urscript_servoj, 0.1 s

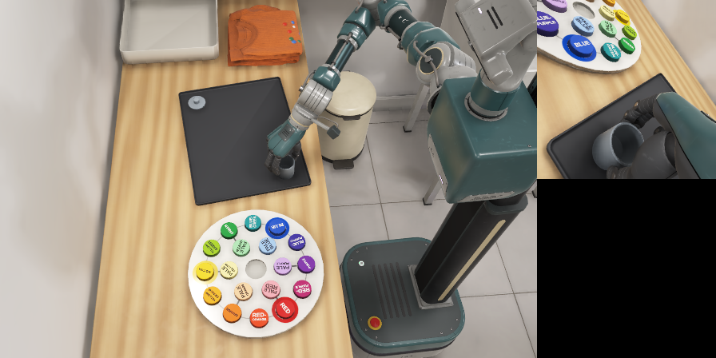R joints 38 77 -67 128 43 -41 33, 409 -201 43, 0 0 -100, 86 50 0, 47, tips 15 14 125, 23 77 126, 6 76 126, -10 40 66, -21 39 60. Torso joints 664. Base. Camera 532 599 1232, -5 -54 -84, -99 11 -1
servoj([0.6546, 1.3480, -1.1778, 2.2306, 0.7466, -0.7184, 0.5774])
rq_move(130)
set_thumb([0.015, 0.014, 0.125])
set_index([0.023, 0.077, 0.126])
set_middle([0.006, 0.076, 0.126])
set_ring([-0.010, 0.040, 0.066])
set_little([-0.021, 0.039, 0.060])
set_torso([0.664])
set_base([0.000, 0.000, 0.0000])

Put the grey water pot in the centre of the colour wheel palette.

servoj([0.6683, 1.3562, -1.1704, 2.2421, 0.7711, -0.7317, 0.5685])
rq_move(170)
set_thumb([0.015, 0.020, 0.124])
set_index([0.023, 0.075, 0.125])
set_middle([0.006, 0.074, 0.125])
set_ring([-0.010, 0.040, 0.065])
set_little([-0.021, 0.039, 0.059])
